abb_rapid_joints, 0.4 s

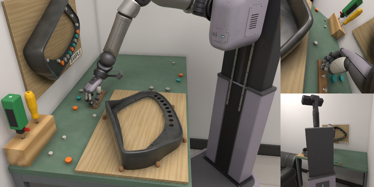R joints 107 14 -7 82 -60 19 40, 572 -251 20, 0 0 -100, 99 17 0, 3, tips 13 32 104, 20 49 105, 6 47 105, -8 34 54. Torso joints 805. Base. Camera 880 645 583, -45 -75 -49, -85 53 -1
MoveAbsJ [107.1,13.8,-6.9,81.7,-60.3,19.5,40.0], vmax, fine, tool0;
g_MoveTo 3.3;
Set_thumb [12.7,32.1,104.5];
Set_index [19.9,48.9,105.4];
Set_middle [5.5,47.1,104.9];
Set_ring [-8.3,34.0,53.9];
Set_torso [804.7];
Set_base [0.0,0.0,0.0];

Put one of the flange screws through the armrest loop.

MoveAbsJ [107.8,13.9,-6.8,82.2,-60.7,19.2,40.2], vmax, fine, tool0;
g_MoveTo 0.1;
Set_thumb [12.6,34.0,103.9];
Set_index [19.7,48.5,105.1];
Set_middle [5.5,46.6,104.5];
Set_ring [-8.4,34.0,52.7];
Set_base [0.0,0.3,0.0];
